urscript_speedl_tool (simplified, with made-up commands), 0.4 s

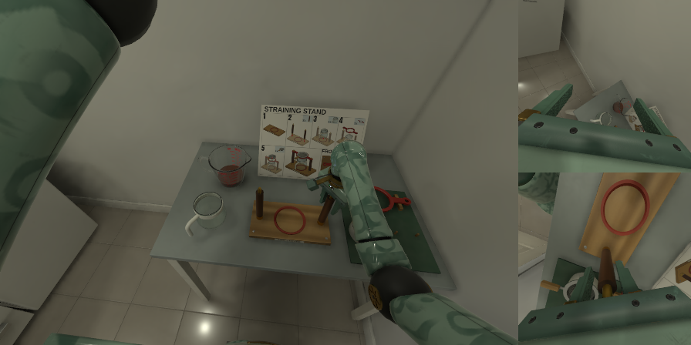R 221 549 370, 1 100 0, -51 1 86, 40. L -427 112 230, -21 67 71, 73 -37 57, 110. Base. Head 6 47. Camera 684, 0 73 68, 100 0 0

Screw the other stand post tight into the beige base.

right: speedl(in_tool([-0.003, 0.001, -0.002, 0.00, -0.02, -2.01]), a=5)
right: rq_move(162)
left: speedl(in_tool([0.000, 0.000, 0.000, 0.00, 0.00, 0.00]), a=5)
left: rq_move(0)
set_base([0.000, 0.000, 0.000])
set_head([0.00, 0.00])
